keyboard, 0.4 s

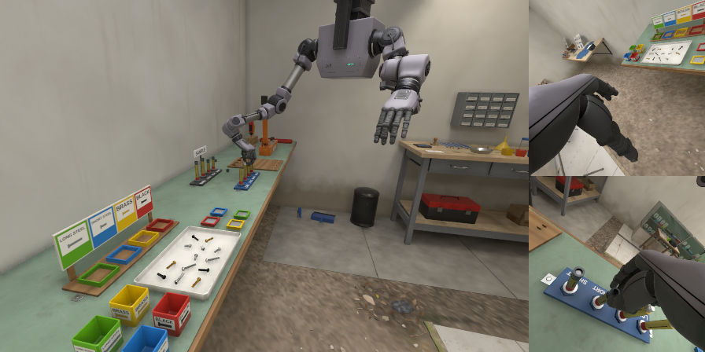R -83 371 1397, 0 100 0, 97 0 -25, 14, tips 15 32 125, 22 61 126, 5 61 125, -11 40 66, -27 37 59. L 365 111 739, 0 100 0, 66 0 75, 96, tips 15 12 123, 26 -105 124, 5 -106 125, -16 -106 122, -40 -102 103. Base. Camera 464, 1 31 95, 100 -2 0

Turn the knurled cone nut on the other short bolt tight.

R> a1 s3 e4 x14 thumb 1 5 -2 index -1 -5 -2 middle 0 -4 -1 ring 0 0 -5 little 0 0 -3
